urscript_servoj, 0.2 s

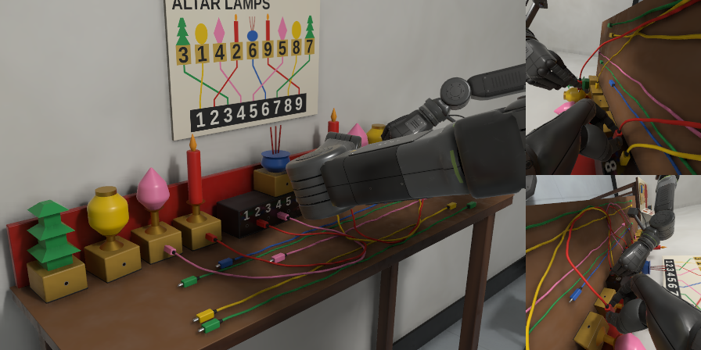R joints 104 62 -115 96 113 -28 -85, 571 -283 110, 64 -10 -77, 3 99 -10, 0, tips 13 38 124, 16 60 126, 6 45 62, -10 43 56, -22 42 51. L joints 73 6 -82 66 63 -34 -48, 610 -132 39, 65 -7 -76, 12 99 0, 1, tips 16 -36 124, 16 -58 125, 7 -45 62, -10 -43 56, -22 -42 51. Torso joints 262. Base. Camera -154 809 469, 70 -64 -30, -68 -74 -1
servoj([1.8213, 1.0865, -2.0049, 1.6777, 1.9666, -0.4916, -1.4757]) # right
rq_move(255) # right
set_thumb([0.013, 0.038, 0.124]) # right
set_index([0.016, 0.060, 0.126]) # right
set_middle([0.006, 0.045, 0.062]) # right
set_ring([-0.010, 0.043, 0.056]) # right
set_little([-0.022, 0.042, 0.051]) # right
servoj([1.2692, 0.1027, -1.4378, 1.1562, 1.0969, -0.5861, -0.8375]) # left
rq_move(253) # left
set_thumb([0.016, -0.036, 0.124]) # left
set_index([0.016, -0.058, 0.125]) # left
set_middle([0.007, -0.045, 0.062]) # left
set_ring([-0.010, -0.043, 0.056]) # left
set_little([-0.022, -0.042, 0.051]) # left
set_torso([0.262])
set_base([0.000, 0.000, 0.0000])

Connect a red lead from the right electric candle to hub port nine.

rq_move(254) # right
set_thumb([0.015, 0.050, 0.120]) # right
set_index([0.017, 0.048, 0.122]) # right
set_middle([0.006, 0.045, 0.063]) # right
set_ring([-0.011, 0.043, 0.056]) # right
set_little([-0.021, 0.041, 0.051]) # right
servoj([1.2630, 0.0890, -1.4375, 1.1094, 1.1448, -0.5650, -0.9013]) # left
rq_move(255) # left
set_thumb([0.017, -0.044, 0.121]) # left
set_index([0.017, -0.051, 0.122]) # left
set_ring([-0.011, -0.043, 0.056]) # left
set_little([-0.021, -0.042, 0.051]) # left
